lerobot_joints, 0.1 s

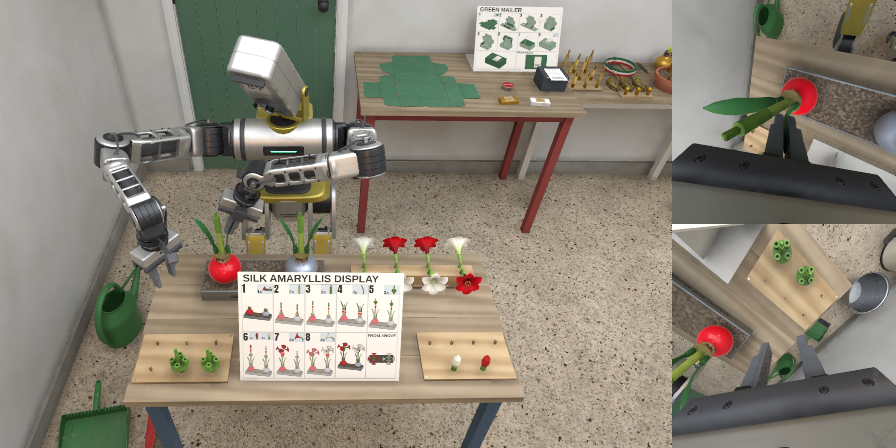R joints 117 48 -112 85 -72 90 -20, 495 -289 259, 0 0 -100, 80 -61 0, 36. L joints 115 3 -100 104 111 -52 96, 305 -150 241, -2 -42 -91, 2 91 -42, 4. Torso joints 333. Base. Camera 1371 68 1254, -73 5 -68, 5 100 3
{"right_j1.pos": 117.4, "right_j2.pos": 47.9, "right_j3.pos": -112.2, "right_j4.pos": 84.5, "right_j5.pos": -72.1, "right_j6.pos": 90.4, "right_j7.pos": -19.6, "right_grip.pos": 33, "left_j1.pos": 114.7, "left_j2.pos": 3.3, "left_j3.pos": -99.7, "left_j4.pos": 104.4, "left_j5.pos": 110.7, "left_j6.pos": -52.0, "left_j7.pos": 95.9, "left_grip.pos": 4, "t1.pos": 333.3, "forward.pos": 0.0, "left.pos": 0.0, "turn_left.pos": 0.0}

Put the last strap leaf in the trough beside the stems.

{"right_j1.pos": 117.2, "right_j2.pos": 47.9, "right_j3.pos": -112.3, "right_j4.pos": 84.2, "right_j5.pos": -72.2, "right_j6.pos": 90.3, "right_j7.pos": -18.7, "right_grip.pos": 62, "left_j1.pos": 114.7, "left_j2.pos": 3.3, "left_j3.pos": -99.7, "left_j4.pos": 104.4, "left_j5.pos": 110.7, "left_j6.pos": -52.0, "left_j7.pos": 95.9, "left_grip.pos": 18, "t1.pos": 333.2, "forward.pos": 0.0, "left.pos": 0.0, "turn_left.pos": 0.0}
